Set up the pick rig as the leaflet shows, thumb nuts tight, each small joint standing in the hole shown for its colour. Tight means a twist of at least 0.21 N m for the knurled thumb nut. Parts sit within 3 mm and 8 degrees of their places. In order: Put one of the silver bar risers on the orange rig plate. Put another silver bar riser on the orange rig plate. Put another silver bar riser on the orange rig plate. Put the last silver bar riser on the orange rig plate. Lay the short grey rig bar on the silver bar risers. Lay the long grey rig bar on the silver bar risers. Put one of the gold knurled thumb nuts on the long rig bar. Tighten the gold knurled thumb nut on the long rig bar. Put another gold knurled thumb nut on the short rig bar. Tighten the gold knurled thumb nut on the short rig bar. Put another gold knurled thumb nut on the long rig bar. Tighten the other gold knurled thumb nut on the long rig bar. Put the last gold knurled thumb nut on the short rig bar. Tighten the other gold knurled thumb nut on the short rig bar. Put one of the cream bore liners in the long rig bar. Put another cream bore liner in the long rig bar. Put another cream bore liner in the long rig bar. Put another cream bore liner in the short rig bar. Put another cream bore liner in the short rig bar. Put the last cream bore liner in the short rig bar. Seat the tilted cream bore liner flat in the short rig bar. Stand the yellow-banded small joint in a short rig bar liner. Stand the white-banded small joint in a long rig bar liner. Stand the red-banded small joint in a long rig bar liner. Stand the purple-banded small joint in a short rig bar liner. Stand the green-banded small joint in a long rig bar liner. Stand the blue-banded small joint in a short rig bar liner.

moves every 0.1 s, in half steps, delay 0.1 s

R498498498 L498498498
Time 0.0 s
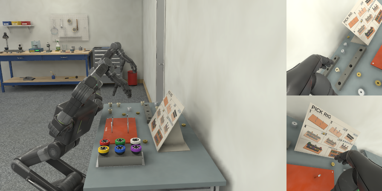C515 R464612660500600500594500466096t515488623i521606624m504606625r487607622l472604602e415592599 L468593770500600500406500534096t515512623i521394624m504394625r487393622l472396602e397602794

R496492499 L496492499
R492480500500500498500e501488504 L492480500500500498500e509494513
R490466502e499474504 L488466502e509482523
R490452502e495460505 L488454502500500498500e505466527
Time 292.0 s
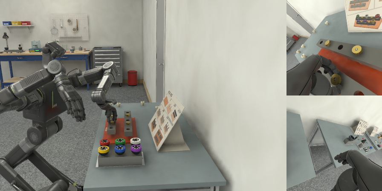C515 R424599526500600500572500430096t515488623i521606624m504606625r487607622l472604602e337585527 L447655653501600500462500408026t515473624i524434626m507432625r490460566l478461560e442578701

L496498503500532500500t500498500i499502500m500501500
L496498503500576500500t501492498i499505499m500505499r500500498l501499498
L498498502500604500500t501486496i499509498m500508498r500500497e497474545
L498498502500614500500t500485495l501499497e501486567
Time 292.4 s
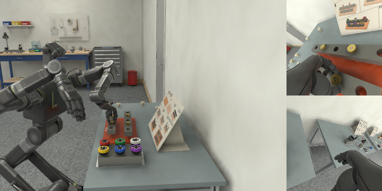C515 R424599526500600500572500430096t515488623i521606624m504606625r487607622l472604602e337585527 L447655653500600500433500426024t516472624i524434626m506433625r490460565l479461559e442576703

L498498502498618500500t500484495i499508497m500507497r500500497l501500497
L500498502498616500500r500500497
L500496502500616500500t499485495l500500498e487494607
L500496502500616500500t499484495r500500497l500500498
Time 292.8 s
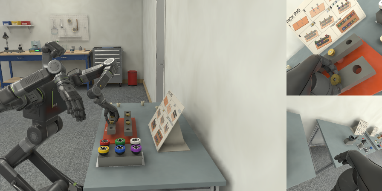C515 R424599526500600500572500430096t515488623i521606624m504606625r487607622l472604602e337584527 L447656653499600500401499510022t516472624i524436625m506434625r490460561l479460555e441574726

L500496502498612500500e475510609
L500496502498604498500r500499497l500499498
L500496502498596500500e472494567
L500496502498580500500
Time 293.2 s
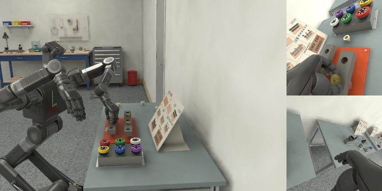C515 R424598526500600500572500430096t515488623i521606624m504606625r487607622l472604602e336584527 L446656654500600501428499570022t515472624i524436625m506434625r490459558l479460553e437576741

L502496502498564500500i499506499r500499498l500499498
L502496502498554500500
L502496500498552500500
L502496500498552500500r500498499e505528513
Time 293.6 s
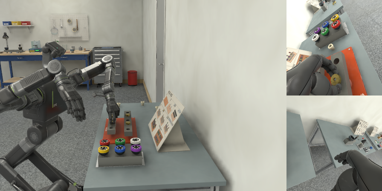C515 R424598526500600500572500430096t515488623i521606624m504606625r487607622l472604602e337584527 L446656654500600501472499596022t515472624i524435625m506434625r490458556l478459551e433572747

L502496500498554500500e513568526
L502496500498556502500e520588520
L502496498500558502500e520586506
L502496498500570500500e523594491
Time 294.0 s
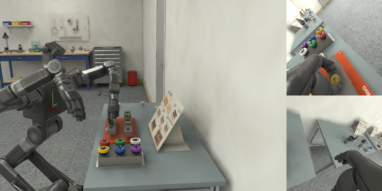C515 R424599526500600500572500430096t515488623i521606624m504606625r487607622l472604602e337584527 L446656654500600501511499599022t516472624i524436625m507434624r490457556l478459551e436588751

L502496498500588500500
L500498498498592502500
L500496498498580502500
L500496498500554502500t497484496i499507498m499505499
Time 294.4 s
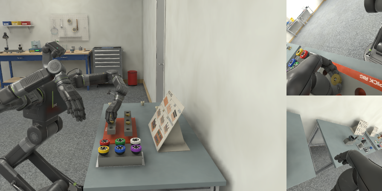C515 R424598526500600500572500430096t515488623i521606624m504606625r487607622l472604602e337584527 L447656654500600500560500580022t516472624i524435625m507434624r490457556l478459551e440598745

L498496498500528502500
hold
hold
L498498502500500500500
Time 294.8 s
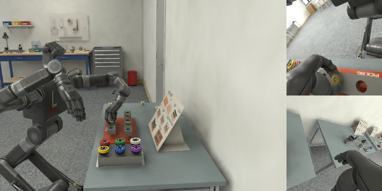C515 R424598526500600500572500430096t515488623i521606624m504606625r487607622l472604602e337584527 L447656654500600500574500568022t516472624i524435625m506434625r490457556l478459551e442600740

hold
hold
hold
L498498502500500500500
hold
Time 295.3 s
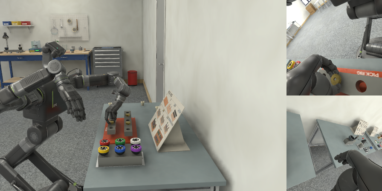C515 R424599526500600500572500430096t515488623i521606624m504606625r487607622l472604602e337584527 L447656654500600500574500567022t515471624i524435625m506434625r490457556l478459551e442601740

hold
hold
hold
L500498498500488502500t499493498i499504499m500503499
L499496496500470502500t501500500i500500501m500501500
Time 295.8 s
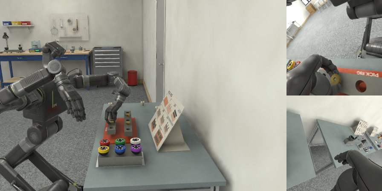C515 R424599526500600500572500430096t515488623i521606624m504606625r487607622l472604602e337584527 L447656654500600500574500567022t514471624i524435625m506433625r490457556l478459551e442601741

L499496496500438500500t500501500i500499500m500499500
L500496498500410498500t500501500i500498500m500498500e473466558
L496498501500406500500t500501500i500498499m500497500e472446553
L496496503500418500500t500501500i500497500m500496500
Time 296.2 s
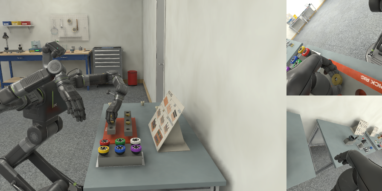C515 R424599526500600500572500430096t515488623i521606624m504606625r487607622l472604602e337584527 L447655654500600501533499594027t514475625i524433626m506432625r490457556l478459551e438594750

L496498503500426500500t500502500i500497500
L498498500498428500500t500502499
L496498501498430500500
L496498503500432500500t501501500r500502502l500501502e500500498
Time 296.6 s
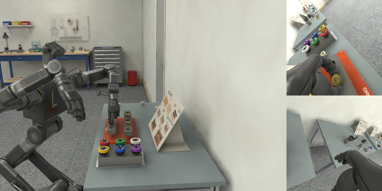C515 R424599526500600500572500430096t515488623i521606624m504606625r487607622l472604602e337584527 L447655653500600500481500598032t514477624i524430626m506429625r490457556l478459551e435586752

L498498502500428500500r500501504l500501503
L500498502500420500500r500502507l501502506
L502496500500412498500m501500500l500500504
L500498500500402498500l500500502e531496431
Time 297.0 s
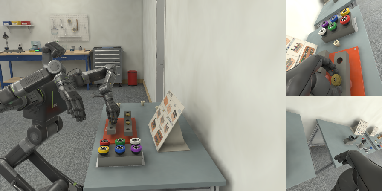C515 R424598526500600500572500430096t515488623i521606624m504606625r487607622l472604602e337584527 L447655654499600500434499575033t515477624i524430626m506429625r490459561l478460555e438589748

L500498500500390500500r500500502l500500502
L500498500500386500500r500500502e534496385
L498500502502384500500
L498498502502384500500r500500502l500500502e514486377
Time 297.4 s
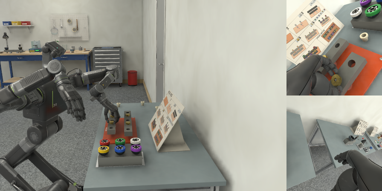C515 R424599526500600500572500430096t515488623i521606624m504606625r487607622l472604602e337585527 L447656653499600499400500508033t515477624i524430626m507429625r490459564l478460558e445589727

L498496502502382500500e496446378
Re498496500 L498498502502382500500r500501501l501500501e481428385
L496498503502384502500t500499500i500502500m500501500e486464409
L498498502502398502500t500495500i500506500m500505500e491492436
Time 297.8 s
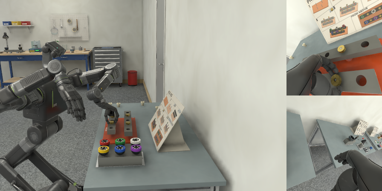C515 R424599526500600500572500430096t515488623i521606624m504606625r487607622l472604602e337584527 L447655653501600499426500432033t515477624i524430626m507429625r490460566l479460559e443579706

L499498504502422502500e494492458
L499498504t500495500i500506500m500505500e491484477
L498498502500502502500t500499500m500499500e494488491
L498498502498548500500t501491498i499505498m499505498e497484515
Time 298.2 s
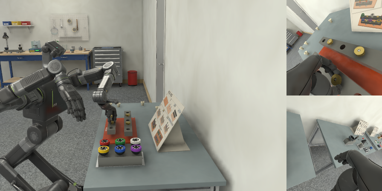C515 R424599526500600500572500430096t515488623i521606624m504606625r487607622l472604602e336583527 L447655654501600500463501407025t515474625i524435626m507433626r490460566l479460559e442578701

L498498500498586500500t502480494i498510497m499510496r500500497l500500498
L498496502500608500500t502472490i497514495m499514494
L496498503500616500500t502474490m500513495r500500497l500500497
L497496505500618500500i498514495m500513495r500500497
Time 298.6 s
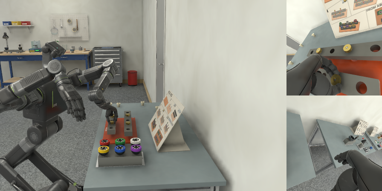C515 R424599526500600500572500430096t515488623i521606624m504606625r487607622l472604602e336584527 L447655653500600500416500446021t517471624i524436625m506434625r491460563l479460557e441574711

L499496504500618500500t500475491l501499498
L499496504500616500500t499477492i498513496m500512496r500500497l501499498e488506616
L499496504498616500500t498478492i498511496m500511496r500500497l500499498e478510616
L500496502498610500500t498480493i498510497m500510496l500500498
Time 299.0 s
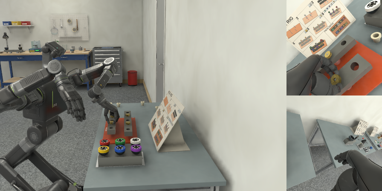C515 R424599526500600500572500430096t515488623i521606624m504606625r487607622l472604602e337584527 L446655653499600501403499525021t517471624i525437625m506435625r491460560l479459555e439574733

L501496504498604500500t498482494i498509497m500509497r499499497l500500498e470504587
L501498504498592500500t498483495i498508498l500500498
L500496502498574498500m500508497
L500496502498560500500t498484495r500499499l500499499e486480513
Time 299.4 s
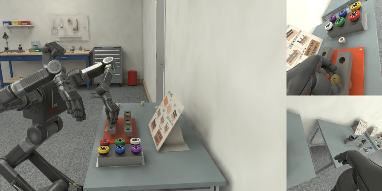C515 R424599526500600500572500430096t515488623i521606624m504606625r487607622l472604602e337584527 L446656653499600501438499578021t516472624i524437625m506434625r490459557l479459552e435575745

L503498504498554500500t498485496i498506498m500507498r500498499l500499499
L504496501498552500500t499485496e497498507
L504496501500552500500t499484495i499507498e508542521
L504498501500554500500i499507498e516578527
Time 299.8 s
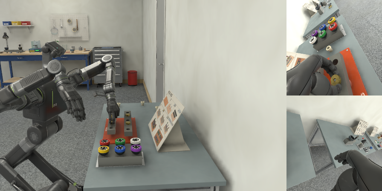C515 R424599526500600500572500430096t515488623i521606624m504606625r487607622l472604602e337584527 L446655654500600501474499597022t515473624i524437625m506434625r490458556l478458551e433572747

Re502502500 L504498501498558500500e518592521
L504496501498560500500e518590509
L504496501498576500500t498482495m500507497e522588487
L504498499500592500500
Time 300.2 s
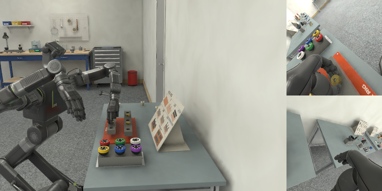C515 R424598526500600500572500430096t515488623i521606624m504606625r487607622l472604602e337584527 L446655654500600501514499599022t516473624i524437625m506435625r490458556l478458551e437589751

L504496499498590502500
L502496498498574502500t498484496
Lt499493498i499503499m500503499
L502498498500498500500t500500499i500499500m500499500
